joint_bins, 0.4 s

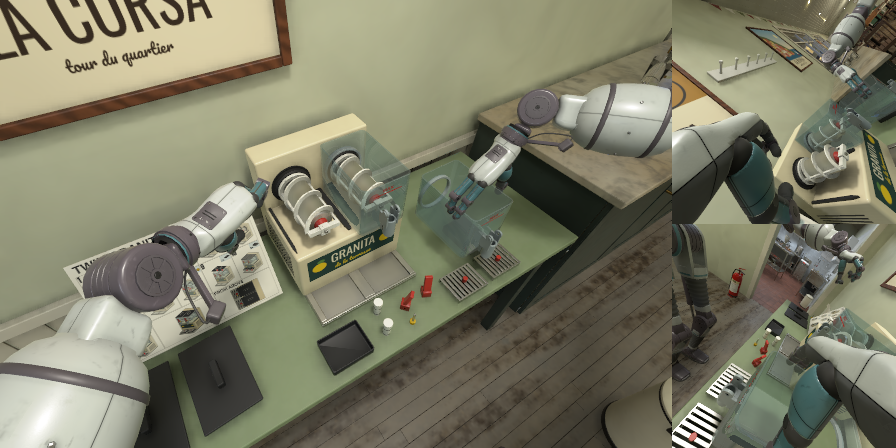R joints 54 66 -58 101 105 -66 -68, 557 -326 228, 1 -1 -100, 0 100 -1, 119, tips 22 -20 148, 30 138 150, 6 135 153. L joints 38 69 -35 117 99 -25 -47, 642 244 404, 53 -31 -79, -34 77 -53, 28, tips 24 -24 133, 25 -92 135, 8 -54 92. Torso joints 560. Base. Camera 189 301 869, 58 -31 -75, -50 -87 -2

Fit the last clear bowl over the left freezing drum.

118 147 126 182 114 153 162 255 128 128 128 128 128 128 128 128 128 129 128 128 129 128 128 129 61 128 128 128 128 128 128 128 128 128 127 128 128 128
